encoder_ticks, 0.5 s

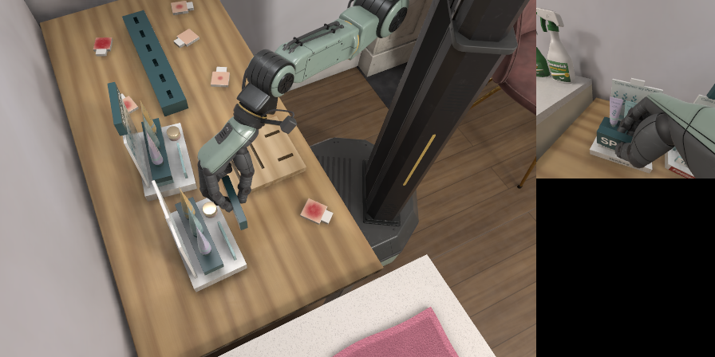R joints -50 -6 111 5 -60 31, 356 424 161, -18 41 -89, 89 45 3, 11, tips 20 40 149, 31 70 150, 8 70 150, -13 52 67. Torso joints 796. Base. Camera 249 795 934, 5 -48 -88, -100 -10 0
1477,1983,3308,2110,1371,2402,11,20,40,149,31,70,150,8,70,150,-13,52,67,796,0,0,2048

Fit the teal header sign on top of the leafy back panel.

1515,2171,3326,2128,1154,2346,0,21,52,145,30,64,148,7,63,147,-13,52,67,796,0,0,2048
